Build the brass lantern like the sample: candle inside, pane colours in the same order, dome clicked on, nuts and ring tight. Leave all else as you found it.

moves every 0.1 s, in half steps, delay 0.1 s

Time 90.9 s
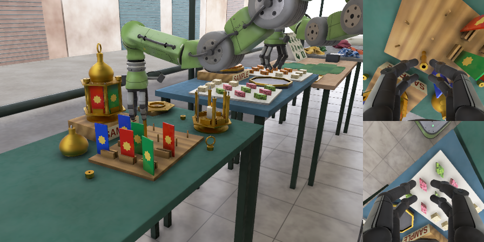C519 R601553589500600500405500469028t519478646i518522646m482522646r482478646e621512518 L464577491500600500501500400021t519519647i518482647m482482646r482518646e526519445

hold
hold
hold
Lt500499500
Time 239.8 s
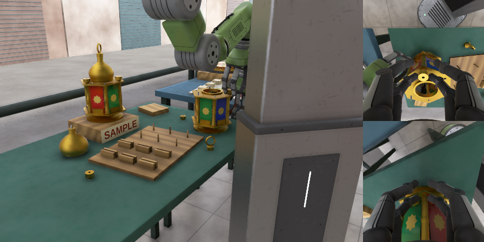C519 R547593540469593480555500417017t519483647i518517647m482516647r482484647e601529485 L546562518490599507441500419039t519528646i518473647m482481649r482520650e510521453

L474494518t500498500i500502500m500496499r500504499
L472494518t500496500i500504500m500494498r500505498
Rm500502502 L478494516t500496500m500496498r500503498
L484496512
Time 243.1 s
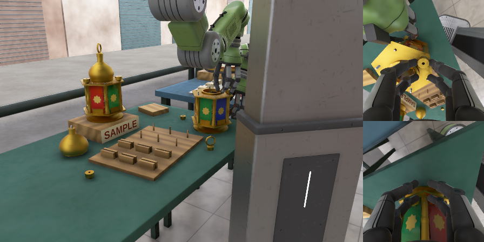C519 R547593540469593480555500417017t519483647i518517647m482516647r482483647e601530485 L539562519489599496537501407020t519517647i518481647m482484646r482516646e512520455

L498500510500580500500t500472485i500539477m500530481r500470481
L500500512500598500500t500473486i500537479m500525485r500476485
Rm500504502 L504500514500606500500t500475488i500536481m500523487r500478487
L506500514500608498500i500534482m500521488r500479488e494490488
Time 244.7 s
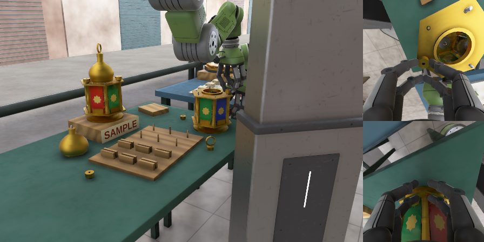C519 R547593540469593480555500417017t519483647i518517647m482517646r482483646e601530485 L546562523510599506444500583017t519516646i518483646m482494642r482506642e509515450

L502500484500608500500i500517493m500506497r500494497e504496508
Rm500503502r500500501 L500500484500608500500e504496508
L496500484500608500500e504498510
Re502504496 L494500486500608500500i500516494m500506497e504494508
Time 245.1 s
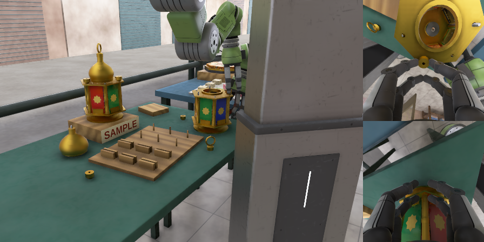C519 R547593540469593480555500417017t519483647i518517647m482517646r482483647e601530485 L547562519512599497520500598017t519517646i518483646m482494643r482506643e510515452

R502512496e502508496 L490500488500608498500m500505498r500495498e504490508
L488500488500610498500t500488495e504490506
L486500492502610500500i500516494e504494506
Re500502498 L486500494502608500500e502496506
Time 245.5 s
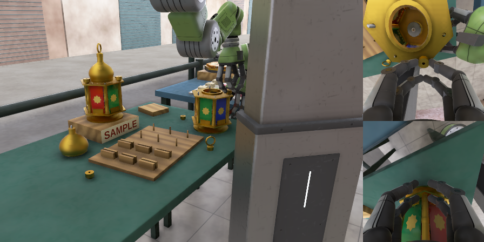C519 R547593540469593480555500417017t519483647i518517647m482517647r482484647e601531485 L545562517507599490584500554017t519516646i518483646m482494643r482506643e511513453

Re500506498 L486500498500608500500e502496506
L486500500500606500500e502496504
Re500504498 L488500502500590500500e500496502
L490500502500570500500
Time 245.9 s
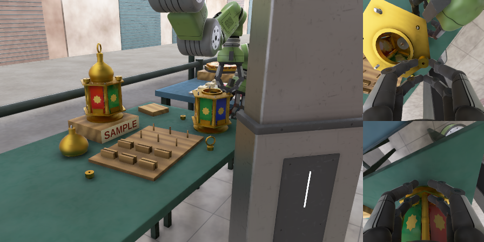C519 R547593540469593480555500417017t519483647i518517647m482517647r482484647e601531485 L542562516497599489598500479017t519516646i518483646m482494643r482506643e511512454

Rm500502502r500499500 L494500502500540500500
L498500500500516500500
hold
hold
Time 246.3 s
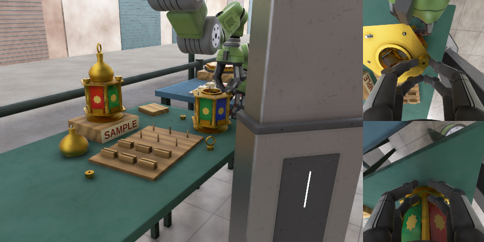C519 R547593540469593480555500417017t519483647i518517647m482517647r482483647e601531485 L540562517494599490585500448017t519516646i518483646m482494643r482506643e511511454

L500500500t499491497i501512496m500504499r500496499
L500498500t500497499i500504499m500501500r500499500
L500496500t500501500i500499500m500499500r500501500
L500494500500494500500t500501500i500499500
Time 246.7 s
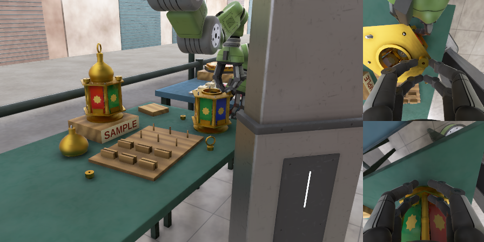C519 R547593540469593480555500417017t519483647i518517647m482517647r482483647e601531485 L540562517494599490585500448019t519517647i518482647m482493643r482507643e511511454

L502494500500470500500t500502500i500499500m500498500r500502500
L506496500500440500500t500502500i500498500m500498500r500503500
L512500498500412500500t500505500i500495500m500492501r500508501
L516500500500392500500t500505499i500496500m500489502r500511502
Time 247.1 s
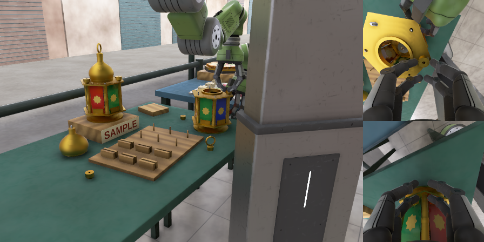C519 R547593540469593480555500417017t519483647i518517647m482516647r482483647e601531485 L542561516497599488597500476024t519520647i518480647m482491643r482509643e512512455

Re502504496 L516500502500382500500t500503500i500498500m500489503r500511503e498518498
Rr500501500 L514500504498378500500m500492502r500508502e496510494
L512500508498378500500m500495501e496514494
Re500488498 L510500510500380500500r500503501e498526494
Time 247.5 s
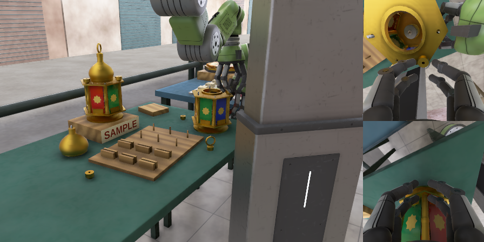C519 R547593540469593480555500417017t519483647i518517647m482516647r482483647e601531485 L545561517507599490582500558031t519524647i518477647m482480646r482521646e511516455

L508500514500380500500e498530494
Re500488498 L506498516500380500500e500530498
L502502514498378500500
L498498516498378500500
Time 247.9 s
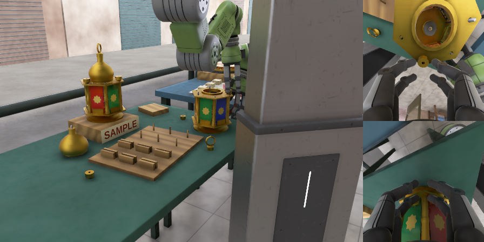C519 R547593540469593480555500417017t519483647i518517647m482516647r482483647e601530485 L547561520512599499508500600030t519524647i518477647m482478646r482523647e511522453

L494502516498380500500
L492500514498380500500
L490500510498380500500
L486500508498380502500
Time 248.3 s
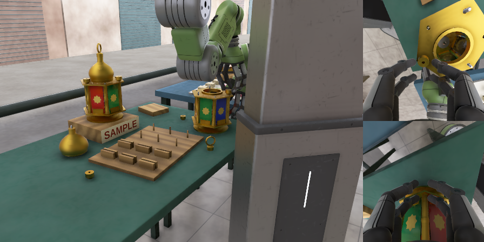C519 R547593540469593480555500417017t519483647i518517647m482516647r482483647e601529485 L545561524509599508427501569030t519524647i518477647m482478646r482523647e511528454

Rm500503501 L484502506498380502500e500504502
Re502502496 L484500502500378500500e500488498
Re502506496 L484500498500380500500e498480496
L484502494500380500500
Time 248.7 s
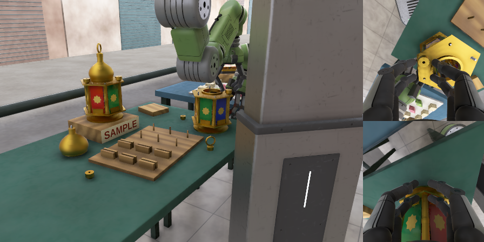C519 R547593540469593480555500417017t519483647i518517647m482517646r482484646e601529485 L542561525499599512401500487030t519524647i518477647m482478646r482523647e511529454

L486502492500380500500
L488500490498378500500
Rm500502502 L492500488498378500500
L494502486498384500500
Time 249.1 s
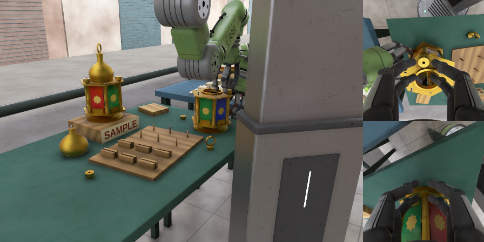C519 R547593540469593480555500417017t519483647i518517647m482517646r482484646e601529485 L539561523491599506448500415030t519524647i518477647m482478646r482523647e512528455

L496502486500400502500
L498502488500422502500
L500500494500456500500
L500500498
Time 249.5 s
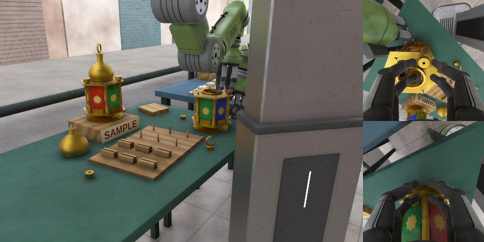C519 R547593540469593480555500417017t519483647i518517647m482517646r482484646e601529485 L538562520488599499511500401030t519524647i518477647m482478646r482523647e512523456

Rm500502502
L500500500500500500500
hold
Rr500500501 Lt500497500i500503500m500502501r500497500
Lt500495500i500506500m500504501r500495500
L500502500t500495500m500504500r500495500
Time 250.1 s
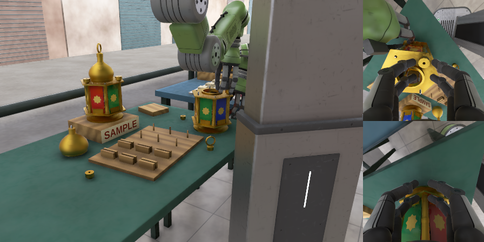C519 R547593540469593480555500417017t519483647i518517647m482517646r482484647e601529485 L538562520488599498514500401029t519523647i518477647m482478646r482522647e512523456

Rm500502502 Lt500495500i500506500m500506500r500495500e498496496
L498502500500504500500t500495499i500506498m500507498r500494498
Rr500499500 L498502502500528500500t500485494i500521491m500521491r500479491
L500502508500554500500t499475487i500534480m500533481r500467481
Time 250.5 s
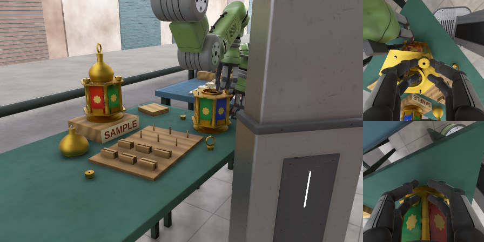C519 R547593540469593480555500417017t519483647i518517647m482517647r482484647e601529485 L538562520488599499513500401019t519518647i518483647m482484647r482516646e512522455

L502502510500580500500i500534480
L502500512500600498500t500477489i500532483m500520489r500480489
L506500514502608498500t500479490i500530485m500518491r500482491
L508500512502608500500t500480491i500529486m500517492r500483492
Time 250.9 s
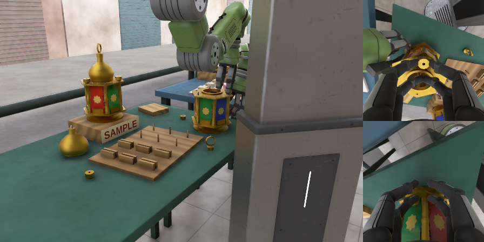C519 R547593540469593480555500417017t519483647i518517647m482516647r482483647e601529485 L539562522489599504459500409016t518516646i518484646m482495641r482505641e511522454

L510498510502610500500i500528487m500516492r500484492
L512500508500610500500t500482492i500527487m500515492r500485492
L514500504500610500500t500483493i500525489m500513493r500487493
L514500502502608500500t500485494i500523490m500512495r500489495
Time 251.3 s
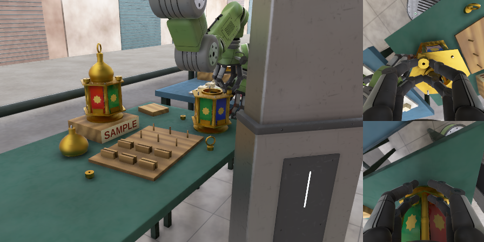C519 R547593540469593480555500417017t519483647i518517647m482516647r482483647e601529485 L541562524496599511406500467016t518516646i518484646m482495642r482505642e510522452

L514500498502610498500m500511495r500490495
L512500496500610498500t500486494i500521491m500510495r500491495
L512500494500610500500t500486495i500520492m500509496r500492496
Rr500501500 L510500492500608500500t500487496i500519493m500507497r500493497
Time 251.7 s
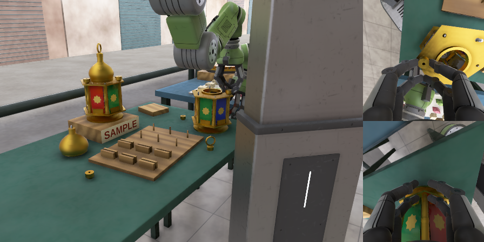C519 R547593540469593480555500417017t519483647i518517647m482516647r482483647e601529485 L544562524506599510411501545016t519516646i518484646m482494643r482506643e509520450

L508500488502610500500t500488496i499518493
L506500486502610498500i499517493m500506497r500494497
Rm500503502 L504500486500610500500t500491497i499514495m500503499r500497499
L500500486500610500500t500493497i499511496m500499500r500501500
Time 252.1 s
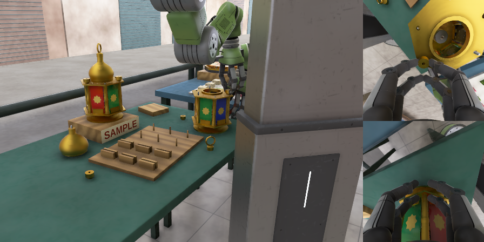C519 R547593540469593480555500417017t519483647i518517647m482516647r482483647e601529485 L547562522512599504470500595017t519516647i518483647m482494643r482506643e510516450

Rm500503501 L496500486500610500500t500495498i499509497m500498501r500502501e504492508
L494500486500610498500t500496498i499508497m500497501r500503501e504500510
Re502504496 L492500488500610498500t500494498i499509497m500499500r500501500e504494510
L490500490502610500500t500492497i499512496m500502499r500498499e504492508
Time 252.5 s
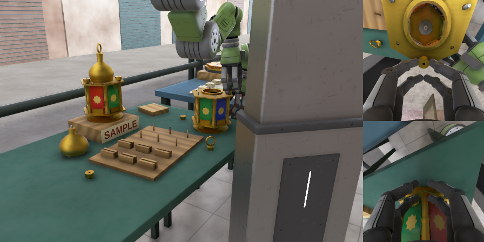C519 R547593540469593480555500417017t519483647i518517647m482517646r482484647e601529485 L546562518510599494548500588018t519517647i518483647m482492644r482508644e510514452

Re502504496 L488502492502610500500t500490496i499515494m500506497r500494497e504492508
L486500494500610500500t500489496i499516494m500507497r500493497e504494508
L486500498500610500500t500489496i499517494e504496506
L486500500500608500500t500488496i499517494m500506498r500494498e502500504
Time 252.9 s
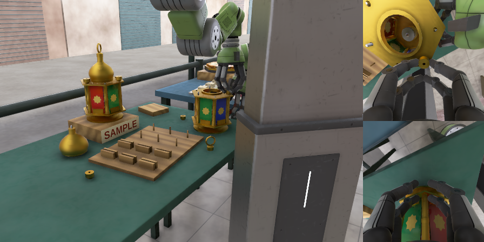C519 R547593540469593480555501417017t519483647i518517647m482517646r482484646e601529485 L543562516503599488597500526017t519517646i518484646m482494643r482506643e511512454

L488500502500594498500i499517494
L490500502500572498500i499516494m500505498r500495498
L494500502500540500500t500490496i499514494m500503498r500497498
Lt500492497i499511496m500501500r500499500
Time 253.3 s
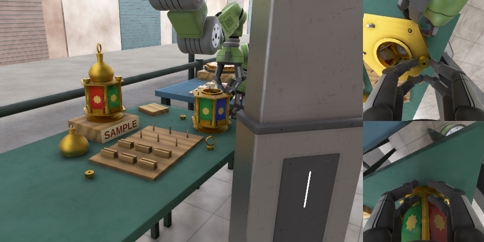C519 R547593540469593480555501417017t519483647i518517647m482517646r482484646e601529485 L541562517496599489592500460017t519517647i518484647m482494643r482506643e511511454

Rm500502502 L500500500500502500500t500493498i499509497m500499501r500501501
Rr500499500 Li499509497m500499501
Lt500495498i499507498
Lt500498499i500503499
L500498500t500501500i500499500m500500499r500500499
L500496500t500501500m500499500r500501500
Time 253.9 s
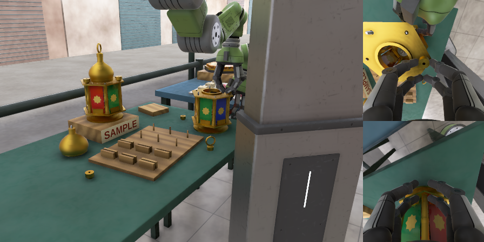C519 R547593540469593480555500417017t519483647i518517647m482516646r482483646e601529485 L541562517495599489589500454019t519518647i518483647m482492644r482508644e511510454

Rr500501501 L502494498500496500500t500502500i500499500m500498500r500502500
L504496498500472500500t500502500i500498500m500497500r500503500
Rm500503503 L508498498500442500500t500505500i500495500m500491501r500509501
L512500498500412500500t500503500i500495500m500489502r500511502
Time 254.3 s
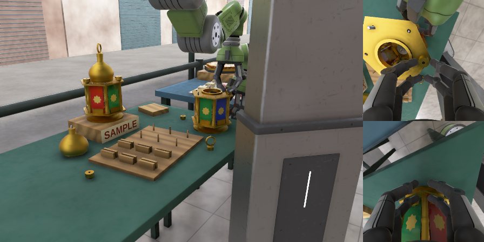C519 R547593540469593480555500417017t519483647i518517647m482517647r482484647e601529485 L541561516496599489594500467024t519520647i518481647m482490644r482510644e511510454

R502514496 L514500500500394500500i500497499m500490502r500510502
Rm500503502 L514500502498386500500m500493502r500507502e498522498
R502512496 L514500506498382500500m500496501r500504501e498512496
Rr500500499e502504496 L512500508498382500500e498520494
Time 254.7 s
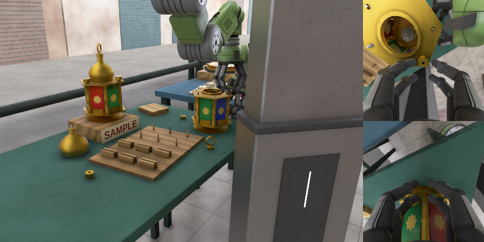C519 R547593540469593480555500417017t519483647i518517647m482516647r482483647e601529485 L545561517505599489590500543030t519523647i518477646m482479646r482521646e511515455

L510500510500382500500m500498500r500502500
L508498514500382502500
Rm500504502 L504500514498382500500
L502500516498382500500
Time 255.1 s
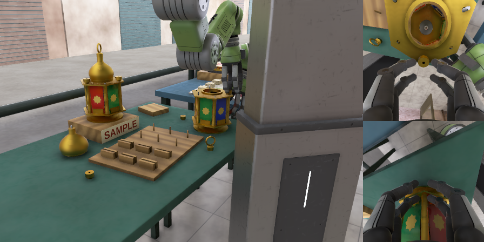C519 R547593540469593480555500417017t519483647i518517647m482516647r482484646e601529485 L547561519511599497526500597030t519523647i518477646m482477646r482523646e511521454

L498500516498382500500
Rm500505502 L494500514498384500500
L492500512500384500500
L490500512500382502500
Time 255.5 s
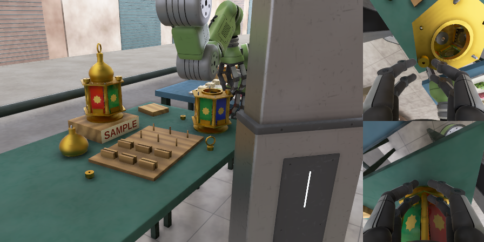C519 R547593540469593480555500417017t519483647i518517647m482516646r482484646e601529485 L546561523510599507444500583030t519523647i518477646m482477646r482523646e511528454

Rm500505502 L488500510498382500500
Rr500500501 L486500506498382500500e500502502
R502512498 L484500502498382500500
L484502498500384500500
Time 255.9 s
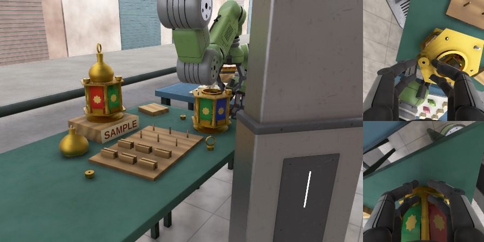C519 R547593540469593480555500417017t519483647i518517647m482516646r482484646e601529485 L543561525502599512401500510030t519523647i518477646m482477646r482523646e511531454

Rr500499501 L486502496500384500500
Rr500498501 L488500492498382500500
Rm500504503 L488502490498382500500
L490502488498384502500
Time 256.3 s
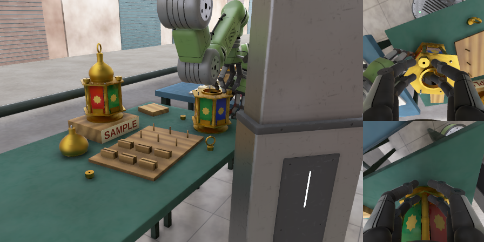C519 R547593540469593480555500417017t519483647i518517647m482517646r482485646e601529485 L540561523493599509428501431030t519523647i518477646m482477646r482523646e512531456

L492500486498386502500
Rr500497501 L496500486500402500500
L498500490502424500500
L500500494500456500500
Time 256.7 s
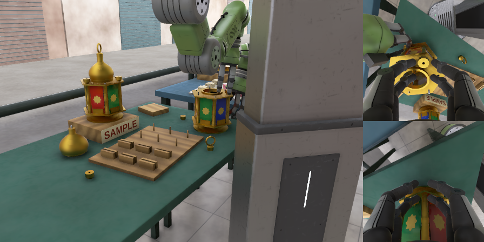C519 R547593540469593480555500417017t519483647i518517647m482516647r482484647e601529485 L538562520488599501495500400030t519523647i518477646m482477646r482523646e512525456

hold
Rm500505502
hold
Rr500497501 Lt500496499i500502500m500502500r500498500
L498502500t500490499i500507500m500508500r500492500
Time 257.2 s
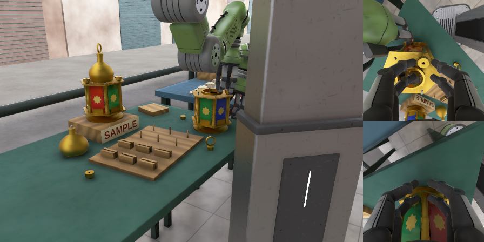C519 R547593540469593480555500417017t519483647i518517647m482516646r482484646e601529485 L538562520488599499508500400030t519523647i518477646m482477646r482523646e512523456

Lt500489499i500511500m500511500r500489500
Rr500496501 L500502500t500495500r500490500e498498498
L500502502500504500500t500502500i500499500m500505500r500495500e498494496
L500504504500526500500t500492497i500511496m500508497r500492497
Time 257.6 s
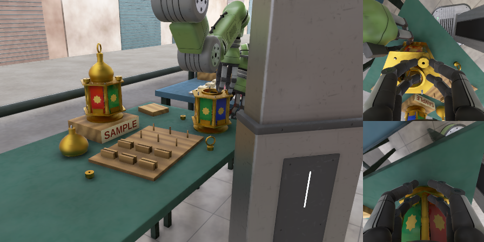C519 R547593540469593480555500417017t519483647i518517647m482516646r482484646e601529485 L538562520488599499508500400019t519517647i518482648m482487646r482513647e512523455

L500504506500552500500t500477489i500530485m500525486r500475486
Rm500505503 L502502508500570500500t499466481i500544472m500539472r500461472
L504502510500576500500t499464478i500548466m500536471r500464471
L504500512502580500500t500465478
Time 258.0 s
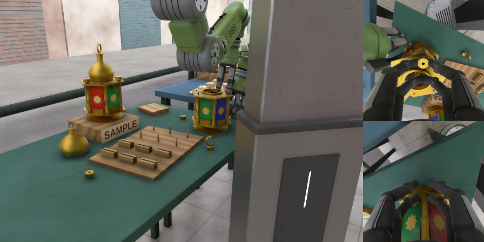C519 R547593540469593480555500417017t519483647i518517647m482516646r482483646e601528485 L538562521489599504469500405016t518515646i518483646m482495642r482505642e511523454

L506500510502580500500m500535473r500465473
L508500510500580500500
Rm500506503 L508500508500580500500
Rr500499501 L510500506500580500500
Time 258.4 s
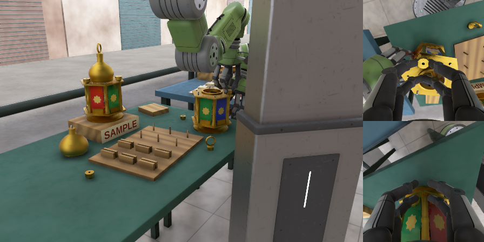C519 R547593540469593480555500417017t519483647i518517647m482516647r482482647e601528485 L540562524493599509421500439015t519515646i518483646m482495642r482505642e511523453

L512500504500578500500
R502514496r500500501 L512500502500580498500
Rr500501500 L512500500500580498500
R502512496m500505502 L512500500502580500500
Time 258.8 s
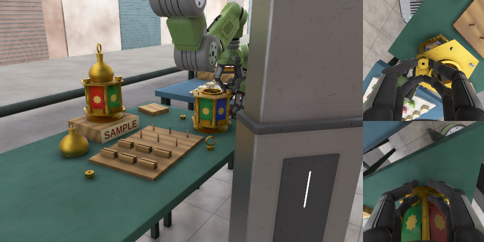C519 R547593540469593480555500417017t519483647i518517647m482517647r482482647e601528485 L542562525499599512400500494015t519515646i518483646m482495642r482505642e510522451

L512500496502580500500
L512500494500580500500
Rr500501500 L510500494500578500500
L510500492500580500500
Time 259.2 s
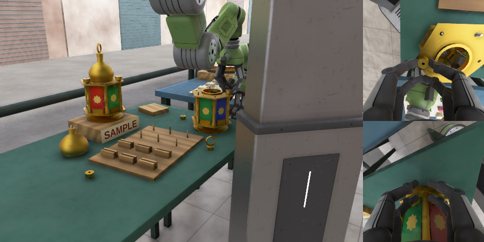C519 R547593540469593480555500417017t519483647i518517647m482517647r482482647e601528485 L545562524506599511414500550015t519515646i518483646m482495642r482505642e509520450

Rr500501499 L508500490500580500500
Rm500504502 L506500490500580500500
L506500488500580498500
L504500488500578500500
